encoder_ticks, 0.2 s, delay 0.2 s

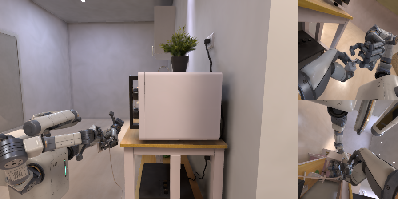R joints 152 36 -123 111 -147 -41 -151, 316 93 731, 44 81 -40, -84 52 14, 9, tips 17 30 106, 18 64 108, 7 43 74, -10 40 66, -22 39 59. L joints 81 69 -47 111 145 -72 39, 301 93 687, -59 -69 -43, -78 62 7, 24, tips 14 -26 125, 24 -64 126, 7 -65 126, -10 -43 56, -22 -42 51. Torso joints 18. Camera 720 -820 1067, -15 98 -12, 99 15 0
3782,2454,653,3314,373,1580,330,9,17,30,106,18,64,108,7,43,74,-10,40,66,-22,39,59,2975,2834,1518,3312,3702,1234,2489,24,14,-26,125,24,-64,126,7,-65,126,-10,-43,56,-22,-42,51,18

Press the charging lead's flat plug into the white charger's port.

3772,2461,655,3332,373,1594,316,8,18,30,106,17,63,108,7,43,73,-10,40,66,-21,39,60,2975,2835,1519,3312,3702,1235,2489,9,18,-58,113,21,-49,120,6,-49,119,-10,-43,56,-22,-42,51,18
